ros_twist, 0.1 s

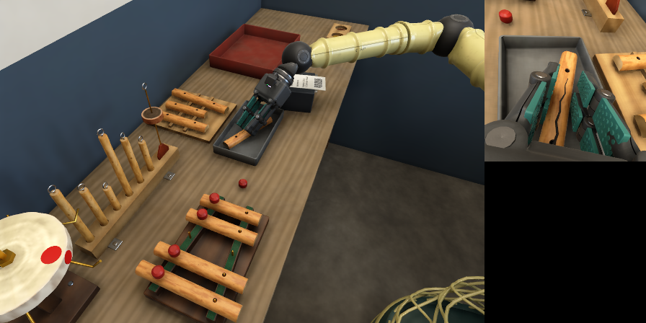R 789 -362 41, 47 65 -59, 81 -59 0, 26. Base. Camera 667 278 592, 14 -66 -73, -98 -21 0

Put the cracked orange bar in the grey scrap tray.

twist: {linear: {x: 0.003, y: -0.006, z: -0.001}, angular: {x: 0.04, y: 0.09, z: 0.00}}
gripper: {position: 0.042}
cmd_vel: {linear: {x: 0.000, y: 0.000}, angular: {z: 0.00}}
